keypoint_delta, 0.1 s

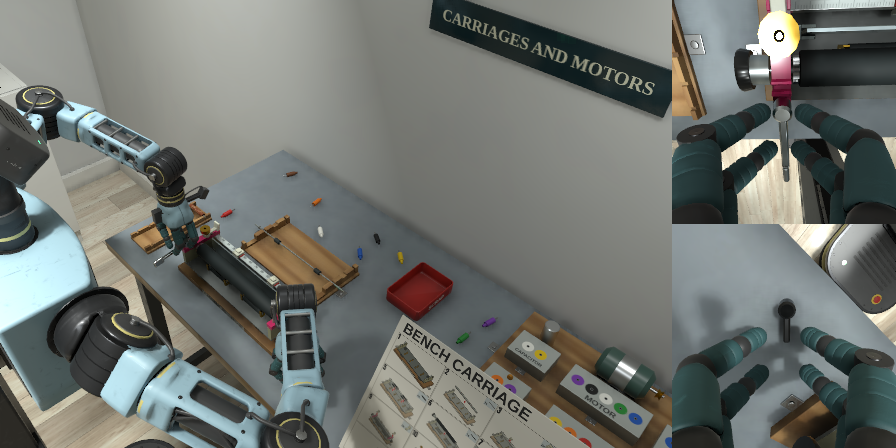R -50 999 667, 0 100 0, -100 0 7, 26, tips 19 -21 131, 19 21 131, -19 22 131, -19 -22 131. L -343 932 975, -2 100 0, 68 1 -73, 18, tips 19 16 130, 19 -18 130, -19 -13 131, -19 14 131. Base. Camera 1039, 2 66 75, 100 -3 0

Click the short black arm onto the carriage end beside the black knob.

R500500500504500499495500500t500500500i500500500m500500500r500500500 L500486500503501496497501503t500501500i500501500m500496500r500503500 B500500500
